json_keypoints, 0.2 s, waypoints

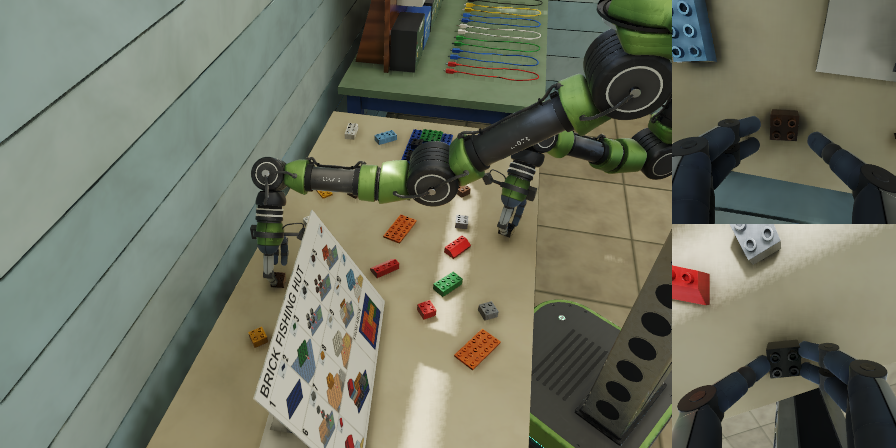R 261 156 782, 0 0 -100, 25 -97 0, 26, tips 0 -21 144, 12 22 146, -12 22 146. L 539 667 786, 0 0 -100, -65 76 0, 46, tips 0 32 145, 12 -31 146, -12 -31 147. Base. Camera -234 1116 1724, 57 -47 -67, -66 -75 -4
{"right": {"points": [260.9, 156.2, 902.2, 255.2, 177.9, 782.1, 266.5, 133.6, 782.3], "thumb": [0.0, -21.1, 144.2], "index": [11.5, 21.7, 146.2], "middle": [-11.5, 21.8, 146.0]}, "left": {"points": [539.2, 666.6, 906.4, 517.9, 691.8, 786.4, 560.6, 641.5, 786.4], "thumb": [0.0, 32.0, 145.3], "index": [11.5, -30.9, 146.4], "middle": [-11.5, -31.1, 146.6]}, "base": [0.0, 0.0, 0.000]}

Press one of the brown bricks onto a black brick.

{"right": {"points": [311.2, 139.7, 918.6, 307.5, 153.4, 798.4, 316.2, 123.5, 798.8], "thumb": [0.0, -1.1, 136.3], "index": [11.5, 3.8, 140.2], "middle": [-11.5, 3.8, 140.0]}, "left": {"points": [539.4, 666.7, 906.2, 518.1, 691.8, 786.2, 560.7, 641.5, 786.2], "thumb": [0.0, 31.4, 145.3], "index": [11.5, -31.0, 146.3], "middle": [-11.5, -31.2, 146.5]}}
